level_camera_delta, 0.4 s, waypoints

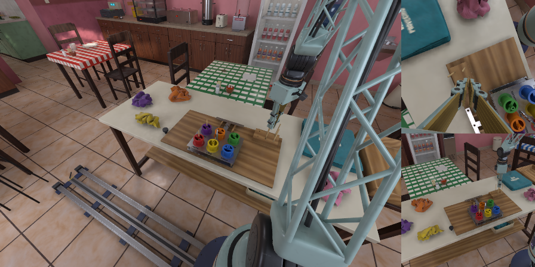R 383 544 623, 0 100 1, -85 1 -53, 5. Base. Head -22 44. Camera 700, 0 70 71, 100 0 0

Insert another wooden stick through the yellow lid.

R445439486499500500495 B500500500 E501500
